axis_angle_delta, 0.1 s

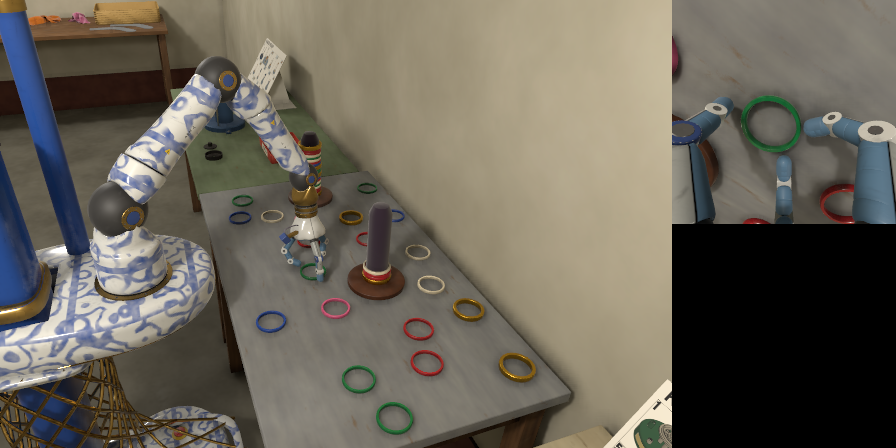R 487 106 10, 1 -17 -98, -8 98 -17, 73, tips 0 -70 146, 28 16 133, -28 16 133. Base. Camera 168 -989 837, 29 80 -52, 95 -33 2

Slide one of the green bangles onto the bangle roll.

position: 0.0 0.0 -0.5; rotation: 0.36 -0.93 -0.06 0.1; gripper: 7.4; thumb: 0.0 0.0 0.0; index: 0.1 0.0 0.0; middle: -0.1 0.0 0.0
base: 0.0 0.0 0.0
